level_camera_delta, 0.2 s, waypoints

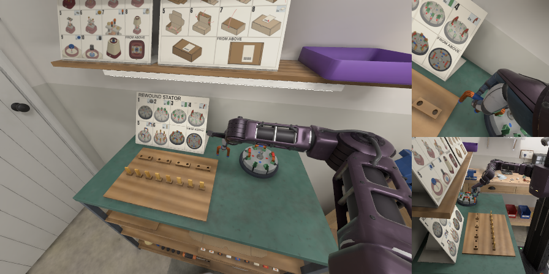R 77 413 433, -16 98 6, 24 -2 97, 2, tips 13 28 104, 13 48 105, 6 38 53, -9 35 47, -18 35 43. Base. Head -7 39. Camera 1419, 0 63 77, 100 0 0

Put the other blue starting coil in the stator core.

R558498493500501500498t501508498i502492497m500499501r500500500l501500500 B500500500 E501501
